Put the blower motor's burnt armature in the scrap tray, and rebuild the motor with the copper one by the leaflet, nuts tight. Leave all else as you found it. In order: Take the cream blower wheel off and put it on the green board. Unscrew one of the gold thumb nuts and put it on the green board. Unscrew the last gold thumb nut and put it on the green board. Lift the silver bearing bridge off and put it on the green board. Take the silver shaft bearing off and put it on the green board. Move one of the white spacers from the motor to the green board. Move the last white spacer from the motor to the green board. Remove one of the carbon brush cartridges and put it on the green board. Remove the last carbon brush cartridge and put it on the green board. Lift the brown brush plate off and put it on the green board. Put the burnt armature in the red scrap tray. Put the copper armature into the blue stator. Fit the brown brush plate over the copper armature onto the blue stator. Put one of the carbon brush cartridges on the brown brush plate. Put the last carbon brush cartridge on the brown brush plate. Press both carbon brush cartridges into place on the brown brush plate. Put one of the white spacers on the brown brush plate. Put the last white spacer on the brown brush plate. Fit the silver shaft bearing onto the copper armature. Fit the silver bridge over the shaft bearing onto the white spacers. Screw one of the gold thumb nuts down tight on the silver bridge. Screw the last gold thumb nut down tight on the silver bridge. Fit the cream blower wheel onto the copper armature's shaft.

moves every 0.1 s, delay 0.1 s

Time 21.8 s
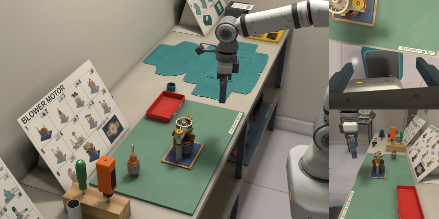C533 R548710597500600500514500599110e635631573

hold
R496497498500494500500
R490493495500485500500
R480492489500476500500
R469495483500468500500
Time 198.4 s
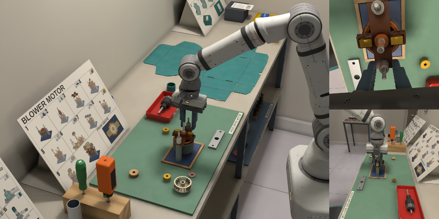C533 R519740589500600500408500539028e601638578

R501463491500500500506
R501467474
R502479459
R502494450
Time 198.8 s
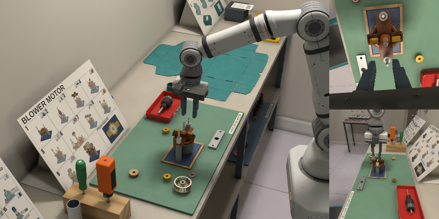C533 R520725584500600500408500539029e607636575

R502510449
R502521451
R502531457
R502540464
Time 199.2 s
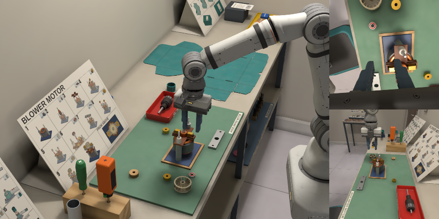C533 R521729561500600501408500539034e606636569

R501544473
R501545483
R501539490
R501530495
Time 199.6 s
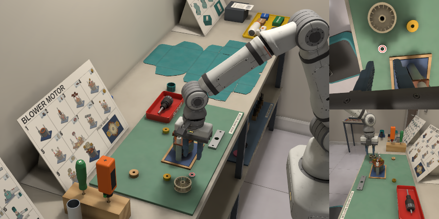C533 R521748550500600500408500539034e597639565

R500519499
R500509500
hold
hold
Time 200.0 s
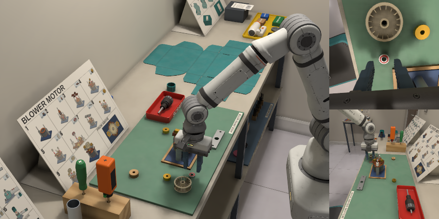C533 R521755550500600500408500539034e595641564

hold
R500509500
R500518500
R500519500
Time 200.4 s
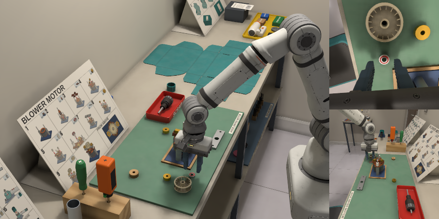C533 R522756550500600500408500539034e594641564

R500514500
R501507500
hold
hold
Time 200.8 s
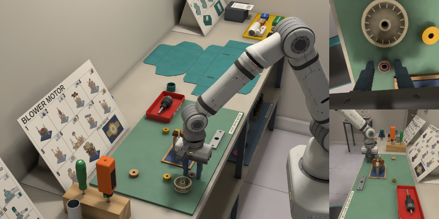C533 R521762550500600500408500539034e591643563

R500500500500500500466
hold
hold
hold
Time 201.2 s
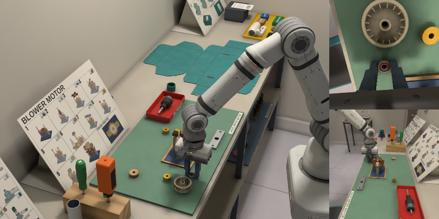C533 R521762550500600500408500539020e591643563

hold
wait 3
R500491500
R500479500
R500467502
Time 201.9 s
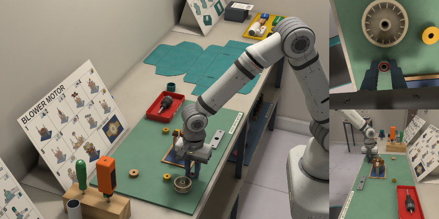C533 R521761550500600500408500539020e591642564

R499458505
R497451513
R496448521
R494451530
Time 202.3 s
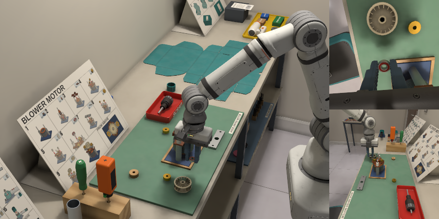C533 R521744552500600500408500539020e600638566

R492457538
R490468543
R490480543
R492493536
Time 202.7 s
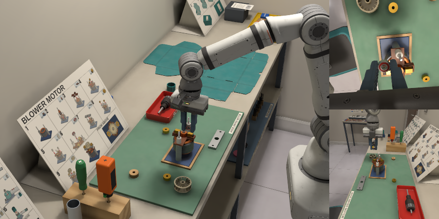C533 R517725568500600499408500539020e605636571

R495502526
R498504513
hold
hold
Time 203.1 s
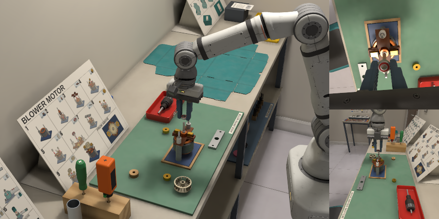C533 R515724579500600500408500539020e603637574

hold
R500506500
R500512500
R500513500
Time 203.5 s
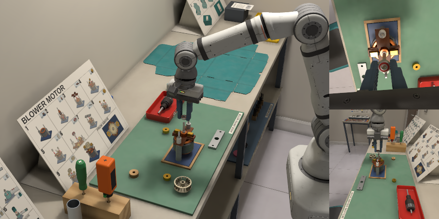C533 R515726579500600500408500539020e603637574

R500509500
R500505499
hold
R500500500
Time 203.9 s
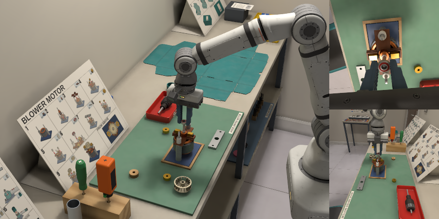C533 R515730579500600500408500539020e602637574

hold
R500501500
R500506500
R500512500
R500514500
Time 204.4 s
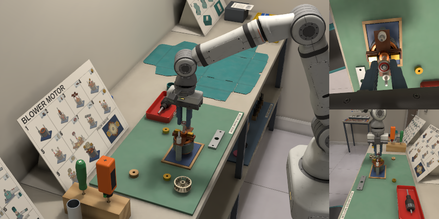C533 R515732579500600500408500539020e601638574

R500514500
R501511500
R500508500
R500504500
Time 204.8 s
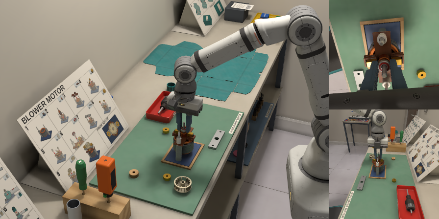C533 R515737579500600500408500539020e599638575

hold
hold
R500501500500500500514
hold
hold
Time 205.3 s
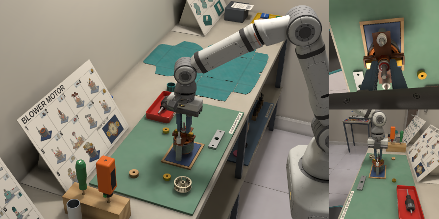C533 R515738579500600500408500539024e599639575

hold
hold
hold
R500494500
R500485500
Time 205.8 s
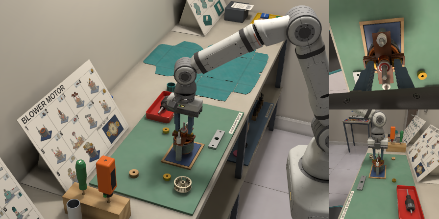C533 R515738579500600500408500539034e599638575

R501474500
R500464500
R510468506500500500510
R529487518
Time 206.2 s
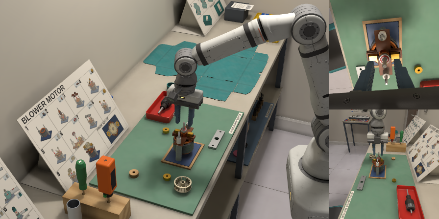C533 R515725579500600500408500539034e605636574

R542506526
R544520527
R541530525
R538537523
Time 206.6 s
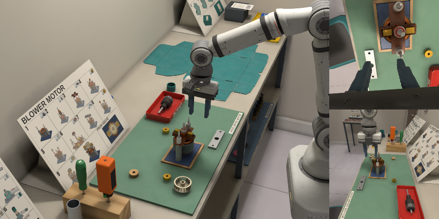C533 R530728589500600500408500539044e615633576

R532540519
R524542514
R515538509
R508531505
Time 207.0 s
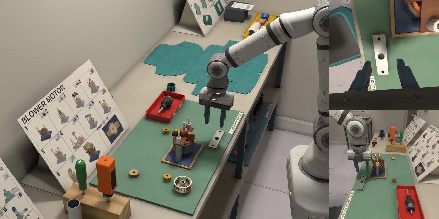C533 R544745597500600500408500539044e618633577

R503520502
hold
R501501500
hold
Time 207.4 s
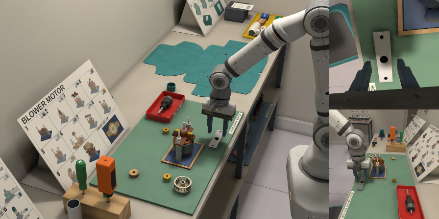C533 R546754598500600500408500539044e613634579

hold
R500504500
R500510500
R500515500
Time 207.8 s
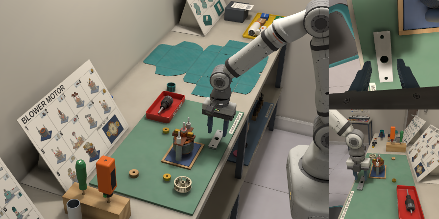C533 R546755598500600500408500539044e613634579

R500517500
R500514500
R500509500
R500504500
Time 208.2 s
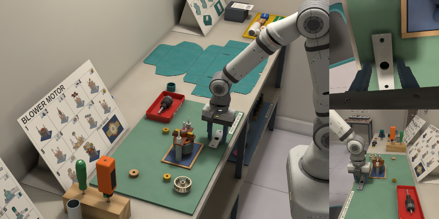C533 R546761598500600500408500539044e608636581

hold
R500500500500500500460
R500500500500500500460
R500500500500500500460
R500500500500500500460
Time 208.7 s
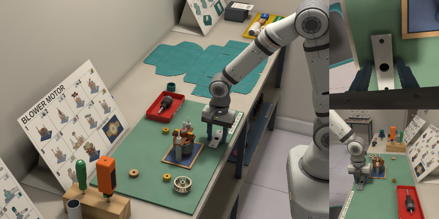C533 R546762598500600500408500539041e607636581

hold
hold
hold
hold
R500491500
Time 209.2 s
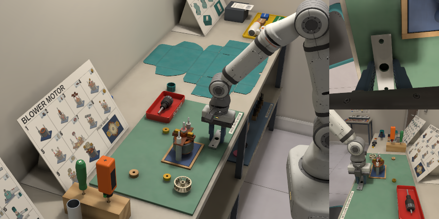C533 R546762598500600500408500539030e607636581

R500480500
R499469499
R496462497
R490457494
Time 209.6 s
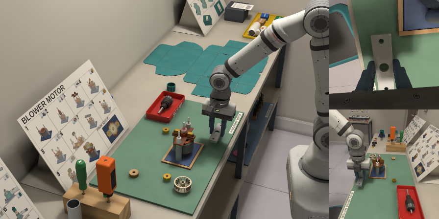C533 R545750598500600500408500539030e616633578

R484454491
R477455486
R472460483
R466467479
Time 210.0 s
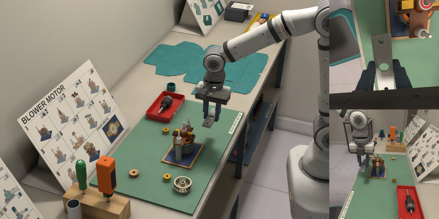C533 R538733593500600500408500539030e619633576

R462473477
R461481477
R464489479
R472499483
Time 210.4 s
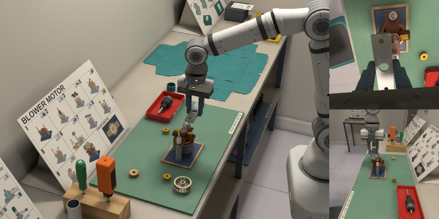C533 R522723583501600500408500539030e611634575

R481505488
R490505494
hold
hold
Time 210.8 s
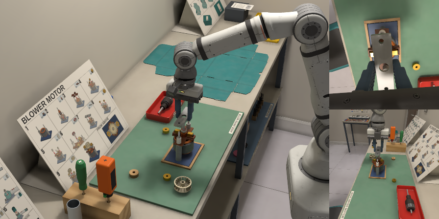C533 R515724579500600500408500539030e603637574

hold
hold
hold
R501505500
R501510500
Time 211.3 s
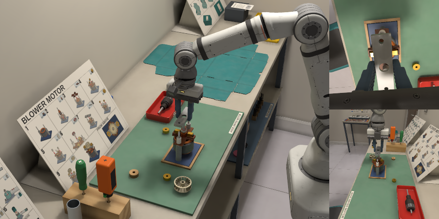C533 R515725579500600500408500539030e603637574

R500512500
R500512500
R500514500
R500514500
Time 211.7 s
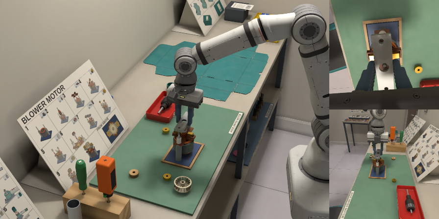C533 R515731579500600500408500539030e601638574

R500508500
R500502500
hold
hold
R500500500
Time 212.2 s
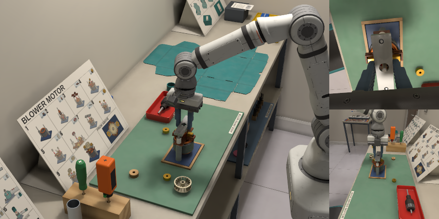C533 R515733579500600500408500539030e600638575

R500501501
hold
R501501500
R501502500
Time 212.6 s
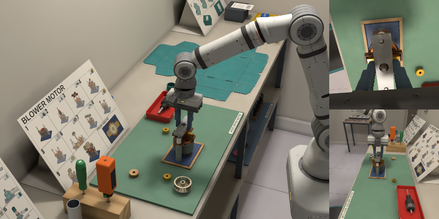C533 R515734579500600500408500539030e600638575

R500502500
R500503500
R500504500
R500506500
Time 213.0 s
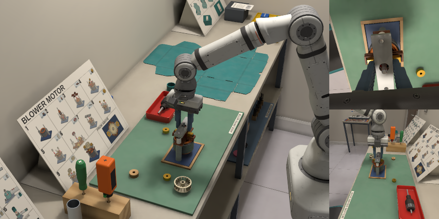C533 R515735579500600500408500539030e600638575

R500507500
hold
hold
R500502500500500500514
hold
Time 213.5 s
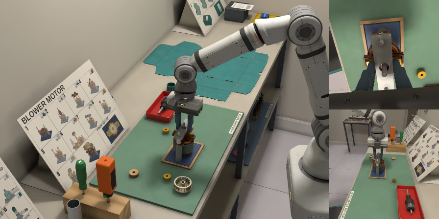C533 R515737579500600500408500539030e599638575

hold
hold
hold
hold
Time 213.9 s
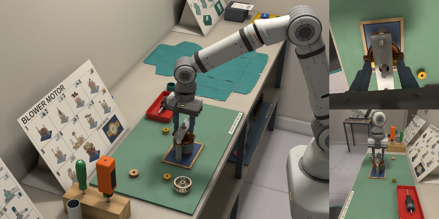C533 R515737579500600500408500539044e599639575

R500499500
R500493500
R500484500
R500475500
R500472498500503500492
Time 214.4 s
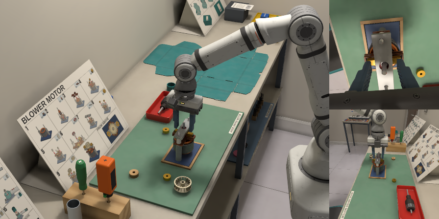C533 R515734579500600500408500539044e600638575

R496478490500517500500
R492488481500532500500
R487498471500541500500
R485506465500544500500
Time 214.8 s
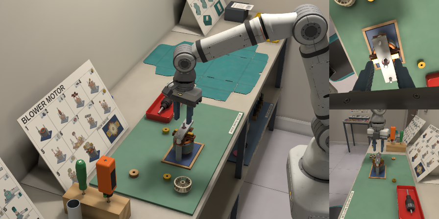C533 R513725574500600500425500567036e601638572

R484514461500545500500
R483519460499545500500
R484527462499544500500
R485533465500543501500
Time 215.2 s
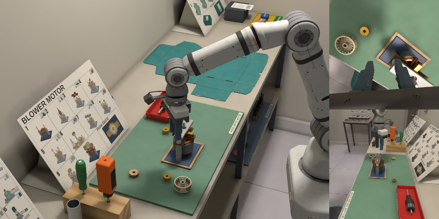C533 R507730559500600500475500597036e594641568

R488538472500537501500
R492538480499529500500
R496533490499520500500
R498525496500512501500
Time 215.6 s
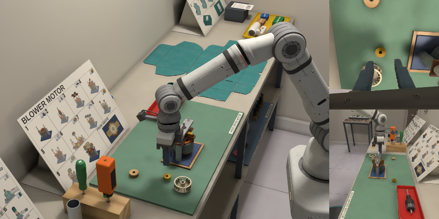C533 R501746546501600500529499596036e584647562

R500513499500505501500
hold
hold
hold
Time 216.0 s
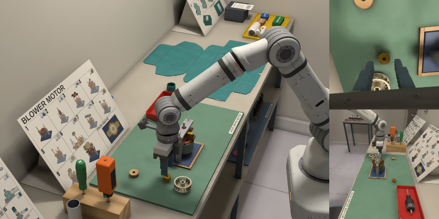C533 R501752545500600500539500592036e581649561

R500505500
R500511500
R500517500
R500520500
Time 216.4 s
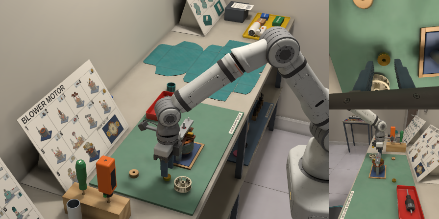C533 R501755545500600500539500592036e580649561

R500516500
R500510500
hold
R500501500
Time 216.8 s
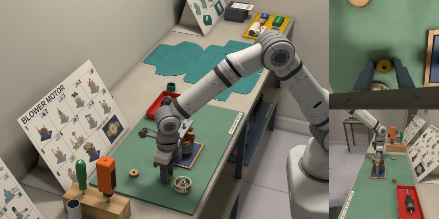C533 R501762545500600500539500592036e577652561

R500500500500500500464
hold
hold
hold
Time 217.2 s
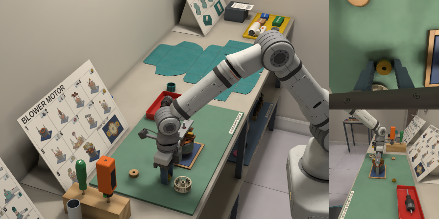C533 R501762545500600500539500592029e577652561

hold
hold
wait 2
R500494500500498500500
R500489500500495500500
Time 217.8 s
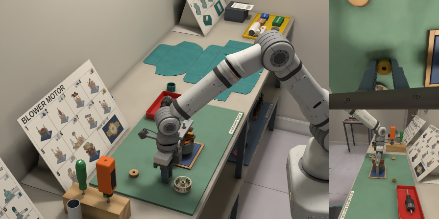C533 R501762545500600500539500592024e577652561

R500488500500488500500
R500488500500480500500
R500484500500470500500
R501479501500462500500
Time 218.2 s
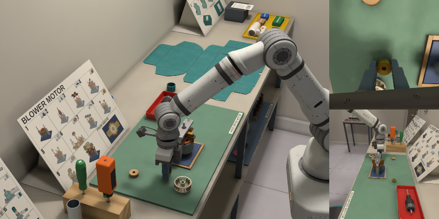C533 R501757545500600500522500598024e579650561

R502476503500455499500
R502475504500450499500
R502474505500448500500
R503474507500448500500
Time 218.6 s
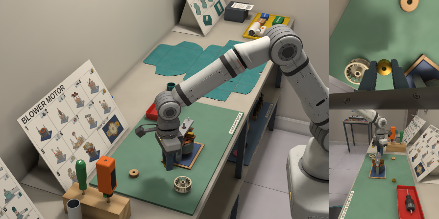C533 R501747546500600500458500591024e583647562

R504475509500448500500
R504476511500448500500
R505477513501448500500
R507479515501448500500
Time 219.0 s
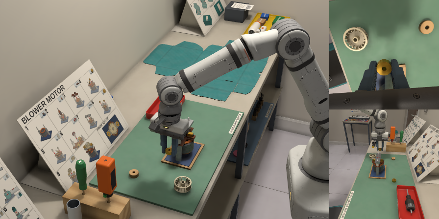C533 R503735551500600500403500526024e590643565

R507481517500448500500
R508483518500447500500
R509486520500447500500
R510489522500448500500
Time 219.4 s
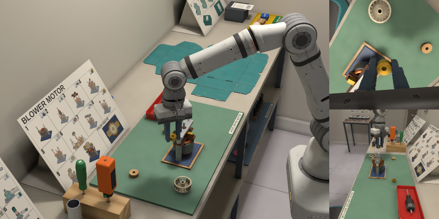C533 R506727558500600500414500450024e595640568

R509493522500452500500
R508497519501457500500
R506501514501465500500
R504504510500475500500
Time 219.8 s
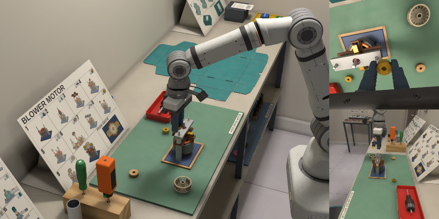C533 R510725567500600500465500406024e599639571

R502503505500487500500
hold
R500500500500499500500
R500500500
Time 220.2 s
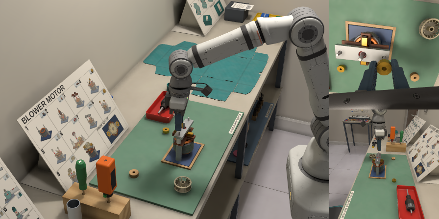C533 R511726569500600500481500402024e599638571

hold
hold
hold
R500506500
